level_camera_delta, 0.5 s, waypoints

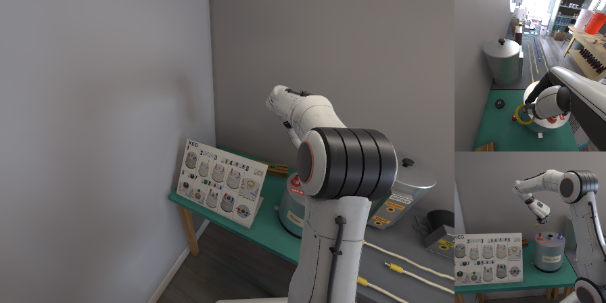R 349 486 596, 25 91 33, 63 10 -77, 0, tips 21 55 178, 23 75 179, 9 64 89, -14 61 80, -31 59 72. Base. Camera 787, 0 61 79, 100 0 0

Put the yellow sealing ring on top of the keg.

R498488393490538495500t501513496i502489497m500500500r500500500l501500500 B500500500
